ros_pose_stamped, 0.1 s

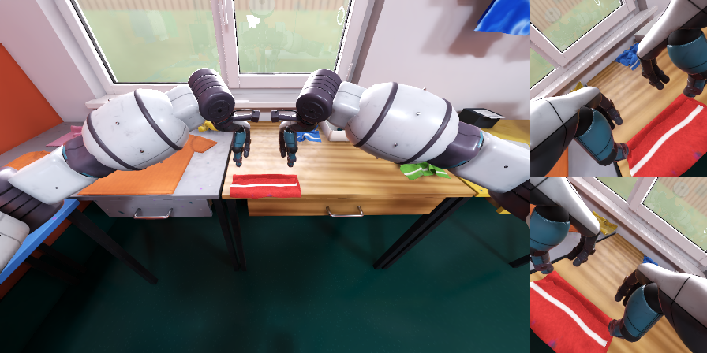R 769 -79 860, -8 -1 -100, 98 17 -8, 40, tips 21 27 153, 30 88 154, 6 88 154. L 768 83 861, -8 2 -100, -98 16 8, 40, tips 21 -28 153, 30 -88 154, 6 -88 154. Base. Head 0 42. Camera 266 0 1220, 74 0 -67, 0 -100 0
right_pose: {position: {x: 0.7689, y: -0.0790, z: 0.8599}, orientation: {x: -0.644, y: -0.764, z: 0.028, w: 0.028}}
right_gripper: {position: 0.0405}
right_thumb: {thumb_x: 0.0212, thumb_y: 0.0274, thumb_z: 0.1534}
right_index: {index_x: 0.0298, index_y: 0.0880, index_z: 0.1542}
right_middle: {middle_x: 0.0056, middle_y: 0.0885, middle_z: 0.1540}
left_pose: {position: {x: 0.7682, y: 0.0833, z: 0.8608}, orientation: {x: 0.646, y: -0.762, z: -0.033, w: 0.024}}
left_gripper: {position: 0.0401}
left_thumb: {thumb_x: 0.0210, thumb_y: -0.0275, thumb_z: 0.1532}
left_index: {index_x: 0.0300, index_y: -0.0880, index_z: 0.1544}
left_middle: {middle_x: 0.0058, middle_y: -0.0880, middle_z: 0.1542}
base: {forward: 0.0000, left: 0.0000, turn_left: 0.000}
head: {pan: 0.001, tilt: 0.732}

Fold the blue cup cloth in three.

right_pose: {position: {x: 0.7712, y: -0.0819, z: 0.8809}, orientation: {x: -0.645, y: -0.765, z: 0.002, w: 0.004}}
right_thumb: {thumb_x: 0.0210, thumb_y: 0.0270, thumb_z: 0.1525}
right_index: {index_x: 0.0298, index_y: 0.0881, index_z: 0.1541}
right_middle: {middle_x: 0.0057, middle_y: 0.0884, middle_z: 0.1538}
left_pose: {position: {x: 0.7705, y: 0.0862, z: 0.8817}, orientation: {x: 0.647, y: -0.763, z: -0.007, w: 0.000}}
left_gripper: {position: 0.0397}
left_thumb: {thumb_x: 0.0210, thumb_y: -0.0275, thumb_z: 0.1530}
left_index: {index_x: 0.0299, index_y: -0.0889, index_z: 0.1549}
left_middle: {middle_x: 0.0057, middle_y: -0.0880, middle_z: 0.1542}
base: {forward: 0.0000, left: 0.0001, turn_left: 0.000}
